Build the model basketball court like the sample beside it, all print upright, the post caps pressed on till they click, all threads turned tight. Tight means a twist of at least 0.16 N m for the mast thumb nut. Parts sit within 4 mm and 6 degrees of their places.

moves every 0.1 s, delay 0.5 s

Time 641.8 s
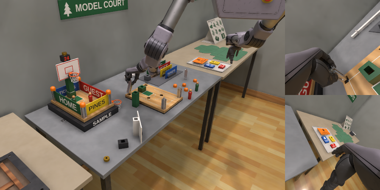C529 R667643647500600500516500599096t515488623i526605624m505606625r484606622l460602603e651576545 L480660578476597498575517436016t515469624i522437625m505437625r488457556l472460551e514575493

L501506500t501483494
hold
L501501500
L503501500
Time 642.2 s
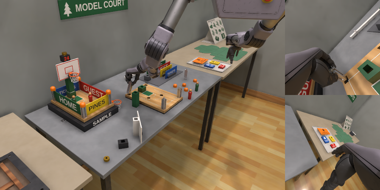C529 R667643647500600500516500599096t515488623i526605624m505606625r484606622l460602603e651576545 L480661578474597499572519434016t515469624i522437625m505437625r488457556l472460551e515576492

L505501500
L505501500
L505500501
L502500501500500498500
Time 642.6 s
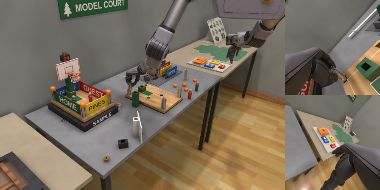C529 R667643647500600500516500599096t515488623i526605624m505606625r484606622l460602603e651576545 L481662578473596499571519432016t515469624i522437625m505437625r488457556l472460551e516576493

L498501500500500495500
L492502499500500492500
L489503498501500490500
L489505498501500488500
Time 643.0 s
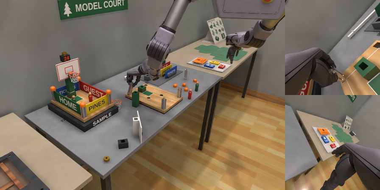C529 R667643647500600500516500599096t515488623i526605624m505606625r484606622l460602603e651576545 L482663578473596499571519432016t514469624i522437625m505438625r488457556l472460551e517577493

L489507499501500488500
L490507500501500491500
L492505499500500494500
L496502500500500497500
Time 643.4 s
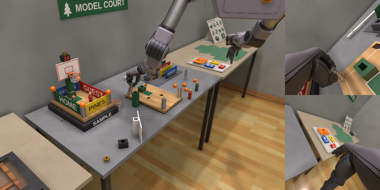C529 R667643647500600500516500599096t515488623i526605624m505606625r484606622l460602603e651576545 L481663578479598500572515432016t514469624i522437625m505438624r488457556l472460551e515576493

L499501500
hold
hold
L500500500t502487497i499507498m500506498
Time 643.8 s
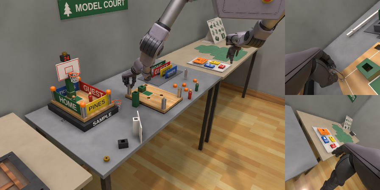C529 R667643647500600500516500599096t515488623i526605624m505606625r484606622l460602603e651576545 L477666577495600501574505432016t515469624i522437625m505438625r488457556l472460551e509572494

L500499500t501495499i500502499m500502499
Lt500501500i500499500m500499500
hold
Lt500501500i500499500m500499500
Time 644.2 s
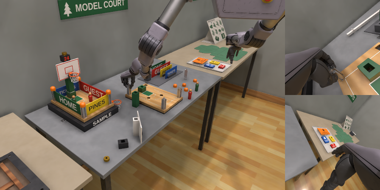C529 R667643647500600500516500599096t515488623i526605624m505606625r484606622l460602603e651576545 L477667577498600502574503433016t514469624i522437625m505438625r488457556l472460551e508572494

L500499500i500499500
L500495500t500502500i500497500m500497500
L500490500t500507500i501493500m500493500r500501503l500501502
L499483500r500502506l500502505
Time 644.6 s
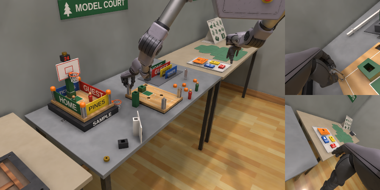C529 R667643647500600500516500599096t515488623i526605624m505606625r484606622l460602603e651576545 L477666577497600501574503433019t515470624i522436625m505436625r488457556l472460551e508572494

L500479500r500503507l501502506
L500483500m500498500r500501506l500501505
L500491500r500500504l500500504
Lr500500503l500500502
L500499500
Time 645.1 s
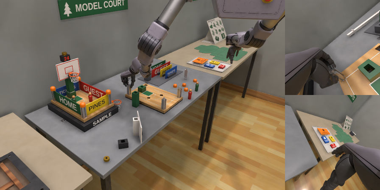C529 R667643647500600500516500599096t515488623i526605624m505606625r484606622l460602603e651576545 L477664577497600501574503433025t515473624i522433625m505433625r488458556l472460551e507571493

Ll500500501
hold
hold
B507496500
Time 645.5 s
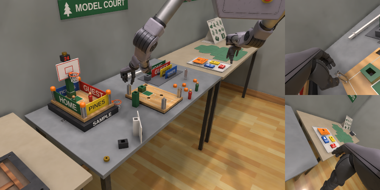C529 R667643647500600500516500599096t515488623i526605624m505606625r484606622l460602603e651576545 L477658577497600502574503432035t514478624i523428625m505428625r489460564l473462558e502566491

B518489500
B532481500
B542475500
B549471501
B551469501
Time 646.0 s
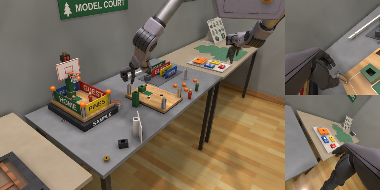C529 R667643647500600500516500599096t515488623i526605624m505606625r484606622l460602603e651576545 L477657577497600501574503432035t514478624i523428625m505428625r489460566l473462560e502566491

B550469501
B546472500
B536478500
B525485500
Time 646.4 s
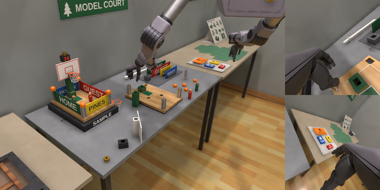C529 R677643659500600500516500599096t515488623i526605624m505606625r484606622l460602603e660576556 L487657590497600502574503432035t514478624i523428625m505428625r489460566l473462560e510566501

B512493501
hold
hold
hold
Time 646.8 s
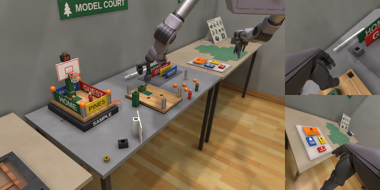C529 R693643678500600500516500599096t515488623i526605624m505606625r484606622l460602603e676576575 L503657608497600502574503433035t514478624i523428625m505428625r489460566l473462560e526566520

hold
hold
hold
L507499503500503500500t501501500i500499500m500499500
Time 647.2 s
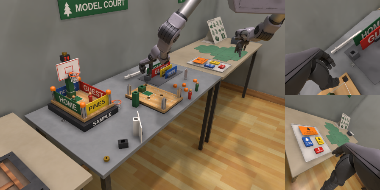C529 R696643682500600500515500599096t515488623i526605624m505606625r484606622l460602603e681576581 L506657612497600501574503433035t514478624i523428625m505428625r489460566l473462560e532566526

L516498508500506500500
L529497514500510500500
L540496520500514500500
L547495523499517499500
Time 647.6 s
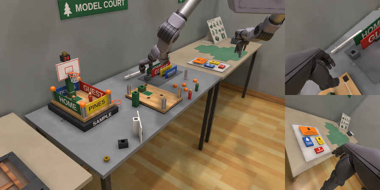C529 R696643682500600500515500599096t515488623i526605624m505606625r484606622l460602603e681576580 L506657612497600501574503433035t514478624i523428625m505428625r489460566l473462560e531566526

L550495524499519499500
L549495524500519500500
L549495524500518500500
L548495524500518499500
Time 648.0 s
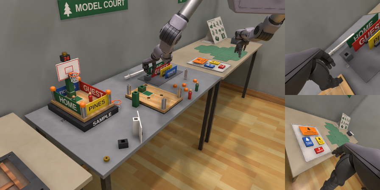C529 R696643682500600500515500599096t515488623i526605624m505606625r484606622l460602603e681576581 L514656616497600502566503425037t515479624i523427625m505427625r489460566l473462560e534568526

L548494524499519499500
L548494523499519500500
L549495523500518500500
L550495524500518499500
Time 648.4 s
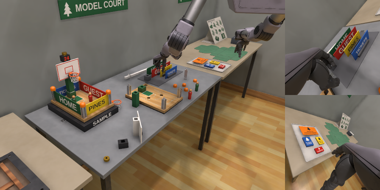C529 R696643682500600500515500599096t515488623i526605624m505606625r484606622l460602603e681576581 L535654626498600501544502410037t515479624i523427625m505427625r489460566l473462560e545576527

L549495524499519499500
L548495524499519500500
L546497522499517500500
L539507519500514499500
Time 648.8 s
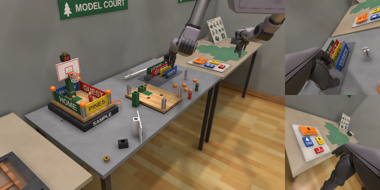C529 R696643682500600500515500599096t515488623i526605624m505606625r484606622l460602603e681576581 L555652637498600501518501402037t515479624i523427625m505427625r489460566l473462560e558583533

L529517514500511499500
L516522507500507500500
L505519502
L500511500
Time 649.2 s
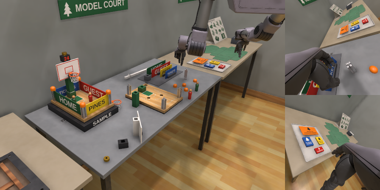C529 R696643682500600500515500599096t515488623i526605624m505606625r484606622l460602603e681576581 L576650647499600500492500400037t515479624i523427625m505427625r489460566l473462560e572588542

hold
hold
hold
hold
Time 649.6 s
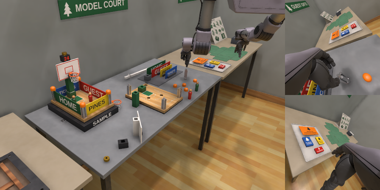C529 R696643682500600500515500599096t515488623i526605624m505606625r484606622l460602603e681576581 L587657653499600500478500402037t515479624i523427625m505427625r489460566l473462560e582590551

hold
L499505499500499499500
L499511498
L499517498500499500500
L500519499500499500500t500499500i500502500m500501500
L500517500t500496500i500505500m500505500
